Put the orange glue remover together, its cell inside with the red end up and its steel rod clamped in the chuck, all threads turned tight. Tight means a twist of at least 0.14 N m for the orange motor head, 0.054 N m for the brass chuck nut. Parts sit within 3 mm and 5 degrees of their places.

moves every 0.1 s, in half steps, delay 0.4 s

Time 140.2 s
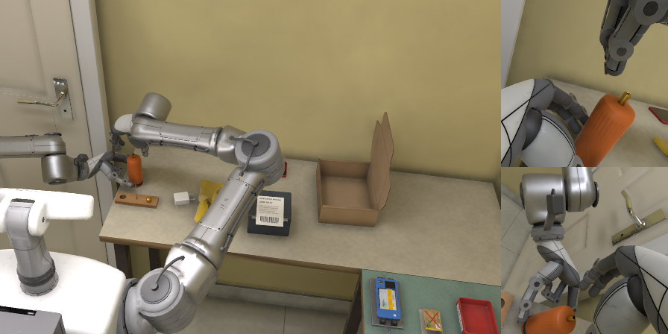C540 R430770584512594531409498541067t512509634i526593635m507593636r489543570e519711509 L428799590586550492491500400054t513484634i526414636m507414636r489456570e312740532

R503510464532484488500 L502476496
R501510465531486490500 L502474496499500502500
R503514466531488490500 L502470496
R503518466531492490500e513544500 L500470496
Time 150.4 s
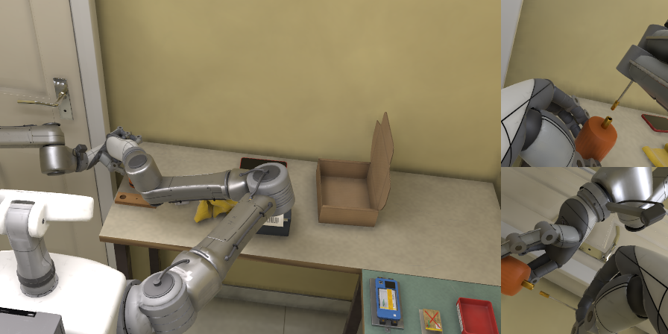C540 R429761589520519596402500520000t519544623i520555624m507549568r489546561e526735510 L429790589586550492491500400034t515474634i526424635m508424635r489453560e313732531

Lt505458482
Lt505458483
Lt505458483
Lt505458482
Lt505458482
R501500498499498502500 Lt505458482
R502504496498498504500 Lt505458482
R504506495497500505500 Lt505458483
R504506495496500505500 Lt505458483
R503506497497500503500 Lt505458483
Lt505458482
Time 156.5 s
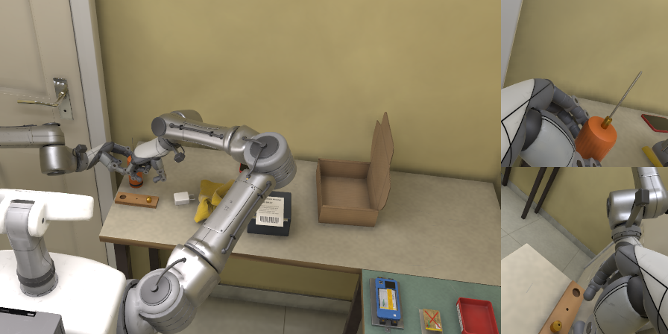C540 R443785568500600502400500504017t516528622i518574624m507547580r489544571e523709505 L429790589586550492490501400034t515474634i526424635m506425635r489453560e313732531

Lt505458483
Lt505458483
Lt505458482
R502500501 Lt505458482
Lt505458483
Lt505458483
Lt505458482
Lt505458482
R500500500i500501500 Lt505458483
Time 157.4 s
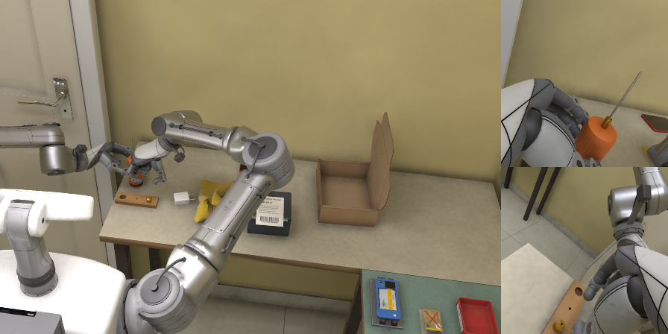C540 R443786568500600501400500504017t516528622i518574624m507547580r489544571e522710507 L429790589586550492490501400034t515474634i526424635m507425635r489453560e313732531

Rt499497504i500506505m499500506 Lt505458483
Rt497486510i501519511m498503524 Lt505458483
Rt494472512i502527511m498526546 Lt505458482
Rt494468507i507530505m500551546 Lt505458482
Rm501561529 Lt505458483
Ri505509499m501537508 Lt505458483
Rt499496498m501519500 Lt505458483
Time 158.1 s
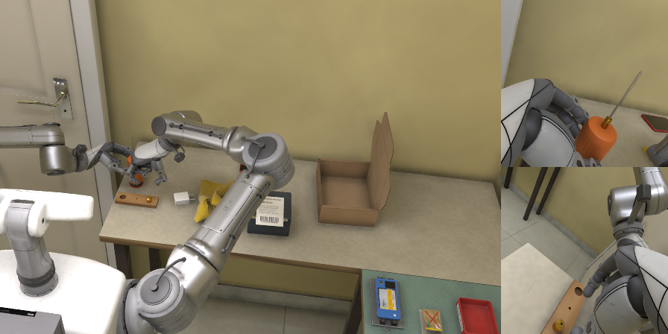C540 R443786568500600501400500504042t513514633i519594635m505551607r489544571e522710507 L429790589586550492490501400034t515474634i526424635m507425635r489453560e313732531

Rt500498499 Lt505458482
R501502498t500502500i500497500m500497500 Lt505458482
R501506498t501506501i500494501m500491500 Lt505458483
R500510500t501510501i500491500m500488500 Lt505458483
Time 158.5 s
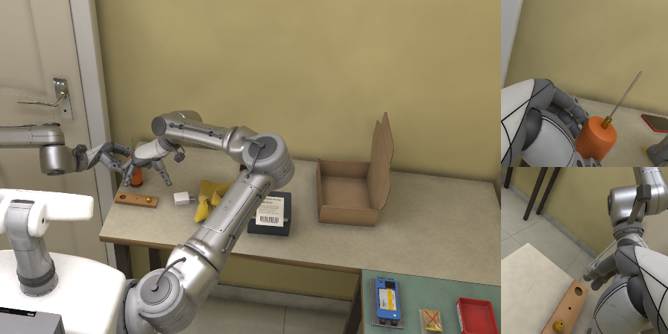C540 R443786568500600501400500504102t509492634i525612635m506608635r489544571e522710507 L429790589586550492490501400034t515474634i526424635m507425635r489453560e313732531

R500514500t502511500i500490500m500489500 Lt505458483
R501518498t502511500i500490500m500489500 Lt505458482
R501520498t502510500i500490500m500489500 Lt505458482
R501520498t502510500i500490500m500489500 Lt505458483
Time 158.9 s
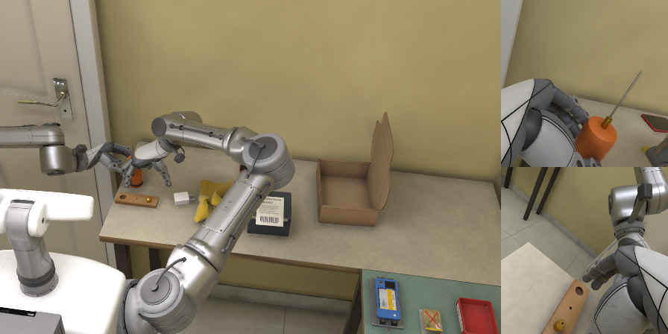C540 R443787568500600501400500504091t510497634i525606636m506603635r489544571e522711507 L429790589586550492490501400034t515474634i526424635m507425635r489453560e313732531

R498522499t502511500i500489500m500489500 Lt505458483
R498524499t502511500i500489500m500489500 Lt505458483
R500522500t502510500i500489500m500489500 Lt505458483
R503520499t501509500i500489500m500489500e495510506 Lt505458482
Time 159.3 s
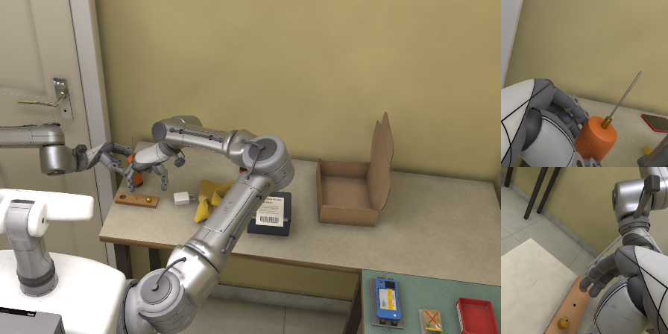C540 R443790568500600501400500504067t512509634i525594635m506590635r489544571e523712507 L429790589586550492490501400034t515474634i526424635m507425635r489453560e313732531

R501518498t501509500i500489500m500495500 Lt505458482
R500516500t501509500i500495500m500495500 Lt505458482
R500514500t501504500i500495500m500497500 Lt505458483
R503512499t500503500i500496500 Lt505458483
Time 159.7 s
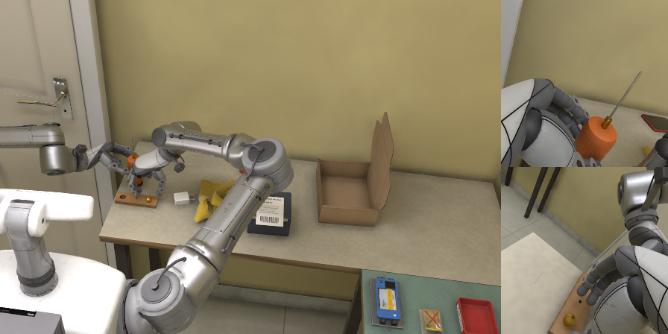C540 R443795568500600501400500504041t514522634i525580635m506576635r489544571e522715508 L429790589586550492490501400034t515474634i526424635m507425635r489453560e313732531

R501510498t500499500i500499500 Lt505458482
R501508498t500504499i500498499m500497499r500500499 Lt505458482
R500506500t500501500i500499500m500499500r500499500 Lt505458482
R500504500 Lt505458483
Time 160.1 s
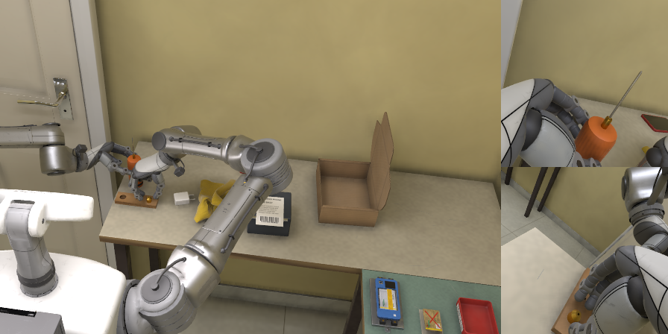C540 R443799568500600501400500504024t515530634i525570636m506570635r489544571e522716509 L429790589586550492490501400034t515474634i526424635m507425635r489453560e313732531

Rt500503500i500498500m500499500r500500499 Lt505458483
Rt500500501i501500500m500501500r500501500 Lt505458482
Rt500501500r500500501 Lt505458482
Rt500499500i500501500 Lt505458482
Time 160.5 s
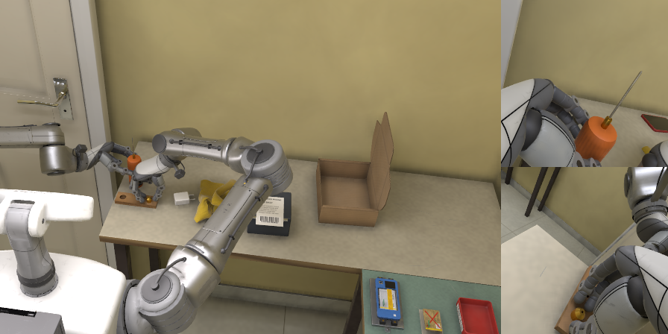C540 R443800568500600501400500504021t516532634i525569635m506568635r489543571e522717509 L429790589586550492490501400034t515474634i526424635m507425635r489453560e313732531

Rt500502500i500498500m500498500 Lt505458483
Rt501504500i500495500m500496500 Lt505458483
Ri500495500m500496500 Lt505458482
Rt501504500i500495500m500495500 Lt505458482
Rt501504500i500495500m500495500 Lt505458482
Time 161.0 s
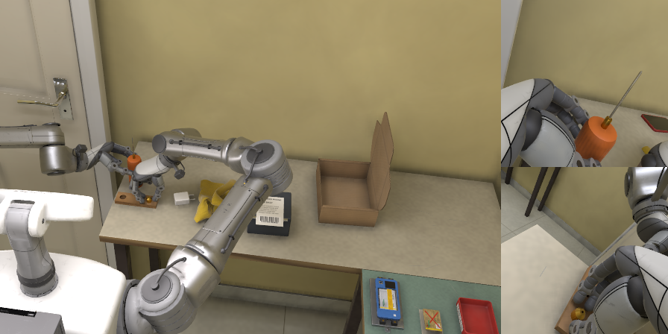C540 R443800568500600501400500504020t516533634i526568635m506569635r489543572e522717509 L429790589586550492490501400034t515474634i526424635m507425635r489453560e313732531

Ri500495500m500495500 Lt505458483
Rt500499500i499500500m500495500 Lt505458483
Rt500502499i499498499m500500499 Lt505458482
Rt501508498i499496499m500499499r500501498 Lt505458482
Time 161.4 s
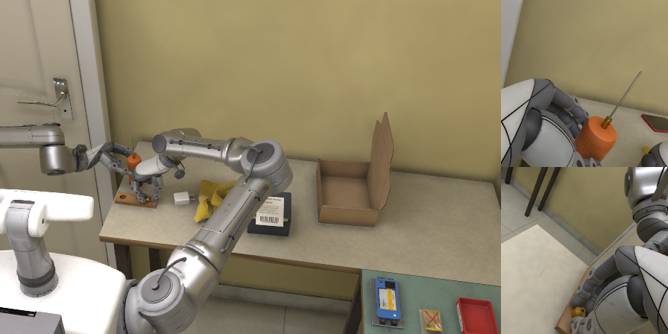C540 R443800568500600501400500504011t516537634i526563636m506564635r489543572e522717509 L429790589586550492490501400034t515474634i526424635m507425635r489453560e313732531

Rt501511497i499495498r500500497 Lt505458482
Rt501508498m500498499r500500497 Lt505458483
Rt500506498r500500497 Lt505458483
Rm500497499r500500497 Lt505458482
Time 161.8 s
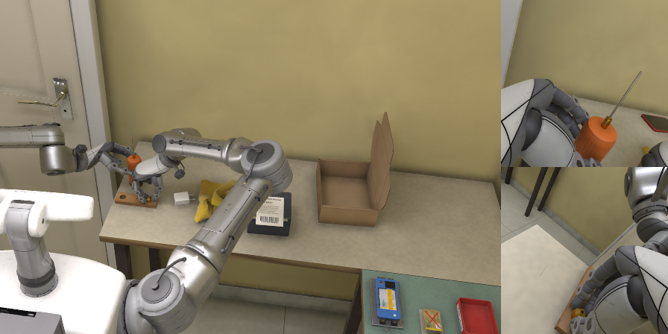C540 R443800568500600501400500504008t516537634i526562636m506561635r489543571e522717509 L429790589586550492490501400034t515474634i526424635m507425635r489453560e313732531

Rt500507498r500500497 Lt505458482
Rt500507498r500501497 Lt505458482
R500496500497502501500t500508498r500501497 Lt505458483
R500482500497506501500t500508498r500501497 Lt505458483
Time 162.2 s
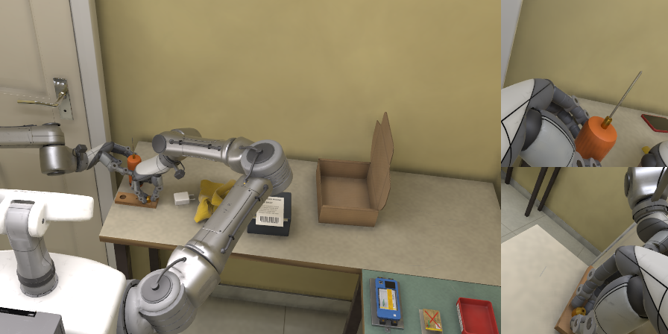C540 R443800568500600501400500504007t516538634i526562635m506561635r489544567e522717509 L429790589586550492490501400034t515474634i526424635m507425635r489453560e313732531

R501466498500510500500t500508498 Lt505458482
R501446498500516500500t500508498m500497498r500501498e499452484 Lt505458482
R503430499500522500500t500508498i499495499 Lt505458483
R500412500500528500500t500509497r500501499 Lt505458483
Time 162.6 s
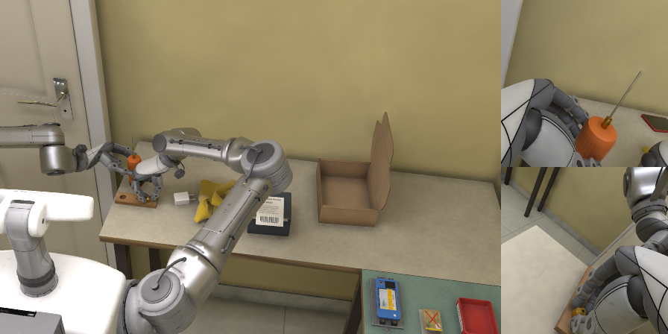C540 R443799568500600499400500506007t516538634i526562635m506561635r489544563e522717509 L429790589586550492490501400034t515474634i526424635m507425635r489453560e313732531

R500400500500532500500t500509497i499494498r500501499 Lt505458483
R500392500500534500500t500509497e491416458 Lt505458482
R502390501500534500500t500508498m500496499e483414457 Lt505458482
R498390504500536500500t500509498 Lt505458482
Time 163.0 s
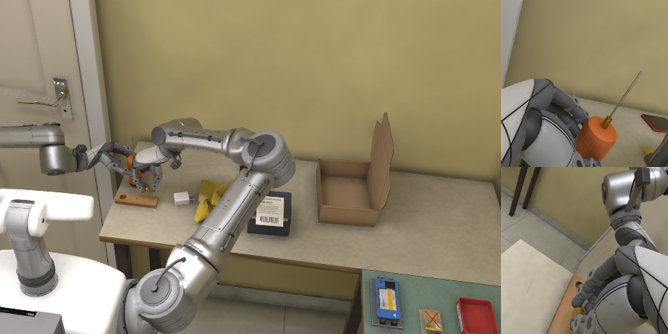C540 R443785568500600500402500521007t517538634i526562636m507561635r489546561e522705504 L429790589586550492490501400034t515474634i526424635m507425635r489453560e313732531

R493400510498536499500t500509498 Lt505458483
R480420533500536500500t500509497 Lt505458483
R465446557501534498500t500509497e429460511 Lt505458483
R456478572501528498500t500509497e416482534 Lt505458483
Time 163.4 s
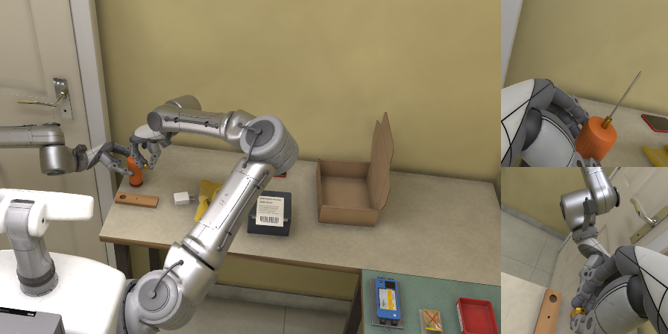C540 R443762568499600500411499545007t516538634i526561635m507561635r489546561e520687494 L429790589586550492490501400034t515474634i526424635m507424635r489453560e313732532

R451502577500520500500t500509497e417502546 Lt505458482
R461518566500516500500t500509497e433514546 Lt505458483
R473522549503512499500t500509497e448516536 Lt505458483
R486524525503506499500t500509497e472514522 Lt505458482
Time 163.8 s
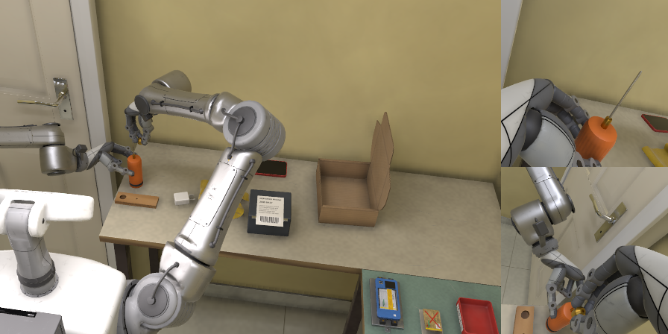C540 R436750578500600500424500565007t516538634i526561635m507561635r489546561e507678495 L429790589586550492490501400033t515474634i526424635m507424635r489453560e313732532

R496524509t500509498i499495499e487512514 Lt505458482
R502516501t500509498 Lt505458483
Rt500509497 Lt505458483
Rt500509497 Lt505458483
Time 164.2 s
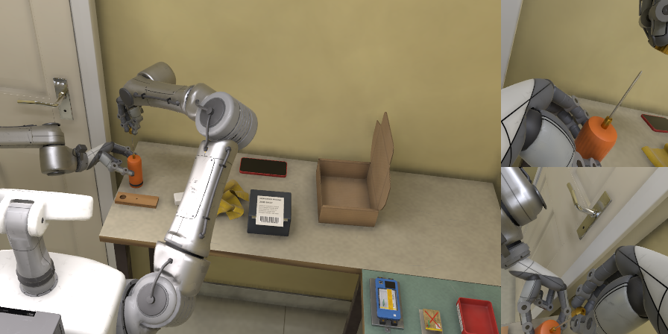C540 R430754589500600499430501571007t517538634i526561635m507561635r489546561e497680502 L429790589586550492490501400034t515474634i526424635m507425635r489453560e313732532

Rt500509497m500496498 Lt505458483
Rt499508498 Lt505458482
R503504499t499508498 Lt505458482
R504506500t499509497 Lt505458483
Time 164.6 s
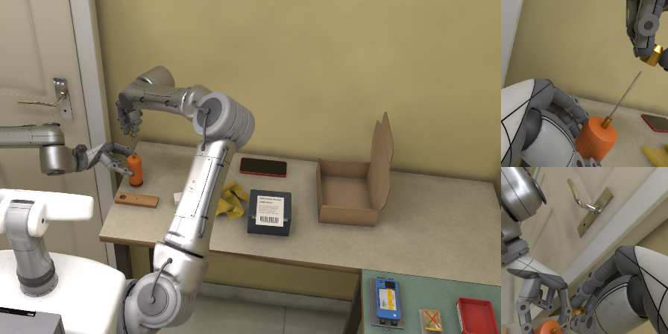C540 R430756589500600500430500571006t517539634i526562636m507561635r489546561e496681502 L429790589586550492490501400034t515474634i526424635m507425635r489453560e313732531

R504508502t500509497 Lt505458483
R504508502t500509497 Lt505458483
R503510499t499509497 Lt505458483
R501512498t499509497 Lt505458482
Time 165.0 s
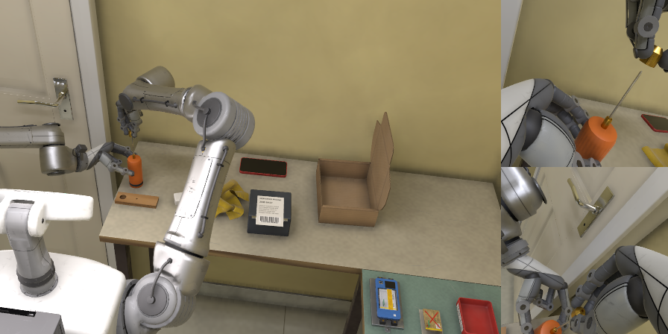C540 R430756589500600500430500571007t516538634i526561636m507560635r489546561e496681502 L429790589586550492490501400034t515474634i526424635m507424635r489453560e313732531

R501512498t499509497i499495498 Lt505458482
R500510500t499509497 Lt505458483
R501506498t499509497 Lt505458483
R503504499t499509497 Lt505458483
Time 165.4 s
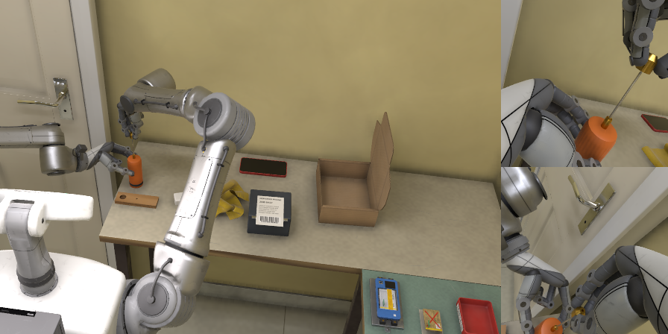C540 R431758589500600500430500571007t517538634i526561636m507561635r489546561e496682503 L429790589586550492490501400034t515474634i526424635m507424635r489453560e313732532

R503504499t499509497 Lt505458482
R502506501t499509497 Lt505458483
Rt499509497 Lt505458483
R501504498t499509497 Lt505458483
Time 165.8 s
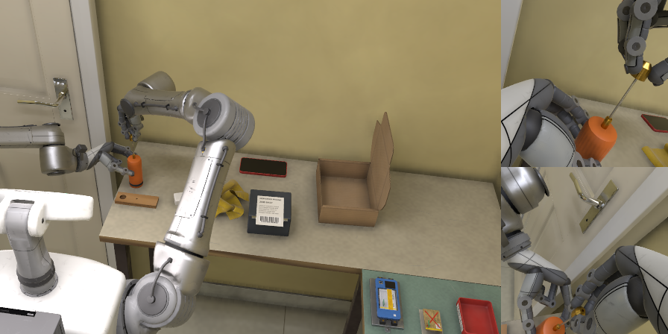C540 R431760589500600500430500571006t517538634i526561636m507561635r489546561e496682503 L429790589586550492490501400034t515474634i526424635m507424635r489453560e313732532

Rt499509498 Lt505458482
Rt499509498 Lt505458483
Rt499509497 Lt505458483
Rt500509497 Lt505458483
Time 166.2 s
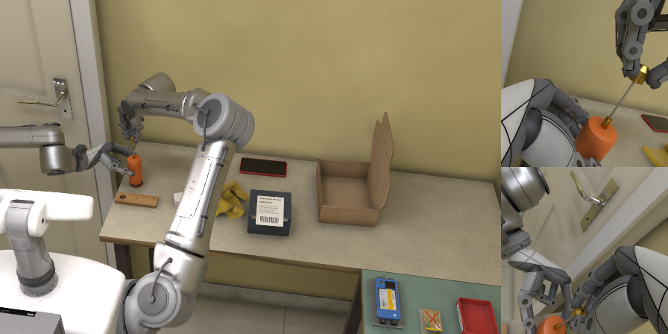C540 R431761589500600500430500571006t517538634i526561636m507561635r489546561e496682504 L429790589586550492490501400034t515474634i526424635m507425635r489453560e313732532

Rt500509497 Lt505458483
Rt499509497 Lt505458482
R500502500500498500500t499509497 Lt505458483
R500504500500486500500t499509497 Lt505458483
